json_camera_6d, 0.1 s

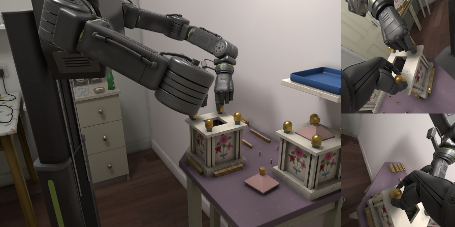R 76 0 1003, 5 93 36, 55 -33 76, 12, tips 11 23 104, 13 58 105, 5 36 57, -8 33 52, -18 33 47. L 172 -22 1041, 7 92 39, 22 -39 89, 9, tips 19 -26 104, 14 -59 105, 5 -37 57, -8 -33 51, -17 -33 47. Base. Camera 555, -6 -93 -37
{"right": {"position": [0.076, 0.000, 1.003], "rotation": [-0.830, -0.159, 0.534, 0.555, -0.328, 0.765], "gripper": 0.012, "thumb": [0.011, 0.023, 0.104], "index": [0.013, 0.058, 0.105], "middle": [0.005, 0.036, 0.057], "ring": [-0.008, 0.033, 0.052], "little": [-0.018, 0.033, 0.047]}, "left": {"position": [0.172, -0.022, 1.041], "rotation": [-0.973, -0.029, 0.231, 0.223, -0.394, 0.892], "gripper": 0.009, "thumb": [0.019, -0.026, 0.104], "index": [0.014, -0.059, 0.105], "middle": [0.005, -0.037, 0.057], "ring": [-0.008, -0.033, 0.051], "little": [-0.017, -0.033, 0.047]}, "base": [0.000, 0.000, 0.000]}

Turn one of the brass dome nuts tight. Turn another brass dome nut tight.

{"right": {"position": [0.076, -0.001, 1.003], "rotation": [-0.998, 0.041, 0.048, 0.030, -0.366, 0.930], "gripper": 0.012, "thumb": [0.011, 0.023, 0.104], "index": [0.013, 0.057, 0.105], "middle": [0.005, 0.036, 0.057], "ring": [-0.008, 0.033, 0.051], "little": [-0.018, 0.033, 0.047]}, "left": {"position": [0.171, -0.023, 1.040], "rotation": [-0.943, 0.180, -0.279, -0.326, -0.344, 0.880], "gripper": 0.010, "thumb": [0.015, -0.025, 0.104], "index": [0.015, -0.059, 0.105], "middle": [0.005, -0.037, 0.057], "ring": [-0.008, -0.034, 0.052], "little": [-0.017, -0.032, 0.047]}, "base": [0.000, 0.000, 0.000]}
